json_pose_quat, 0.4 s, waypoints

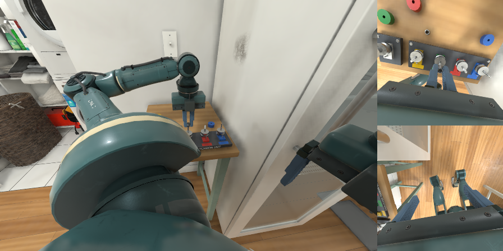R 283 56 167, 0 0 -100, 0 -100 0, 110. L 237 442 96, 0 0 -100, 95 -30 0, 13. Base. Head 65 36. Camera 67 79 377, 34 73 -59, 90 -43 0
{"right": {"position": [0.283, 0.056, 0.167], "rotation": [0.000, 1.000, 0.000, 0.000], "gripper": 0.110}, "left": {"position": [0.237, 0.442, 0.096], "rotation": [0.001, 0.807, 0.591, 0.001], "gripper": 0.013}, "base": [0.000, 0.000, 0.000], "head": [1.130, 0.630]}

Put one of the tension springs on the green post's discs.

{"left": {"position": [0.237, 0.442, 0.091], "rotation": [0.001, 0.806, 0.591, 0.002], "gripper": 0.007}, "head": [1.129, 0.630]}
